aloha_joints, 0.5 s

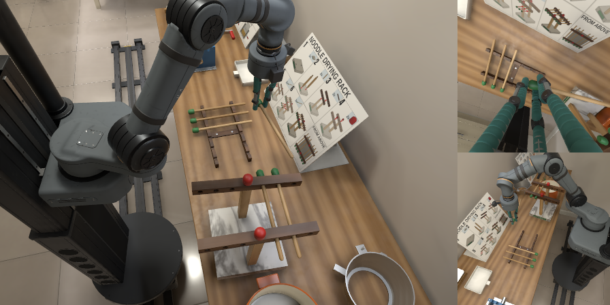R joints 17 -54 31 85 -20 75 119, 531 198 220, -1 1 -100, 97 -23 -1, 23. Torso joints 801. Base. Camera 358 -462 900, 7 57 -82, 100 -8 3
[0.295, -0.937, 0.541, 1.486, -0.355, 1.313, 2.076, 0.18, 0.801, 0.000, 0.000, 0.000]

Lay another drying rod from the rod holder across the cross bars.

[0.296, -0.818, 0.549, 1.402, -0.394, 1.408, 2.158, 0.00, 0.801, 0.000, 0.000, 0.000]
